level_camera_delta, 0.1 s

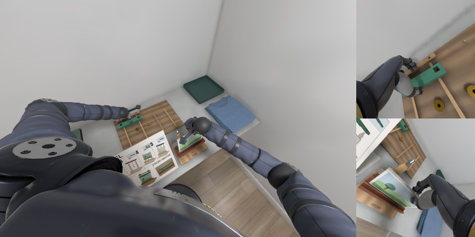R 88 617 336, 30 95 3, -55 15 82, 3, tips 16 37 124, 24 55 126, 6 55 125, -10 43 56, -22 42 51. L -367 738 516, 0 100 0, 51 0 -86, 52, tips 15 -14 124, 24 -80 125, 6 -80 125, -10 -40 66, -21 -39 60. Base. Head 22 55. Camera 1587, 0 82 57, 100 0 0

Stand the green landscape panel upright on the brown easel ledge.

R500504499500500500497t502517493i498491496m499492496r500500500l500500500 L500500500500500500501t500500500i500500500m500500500r500500500l501500500 B500500500 E499500
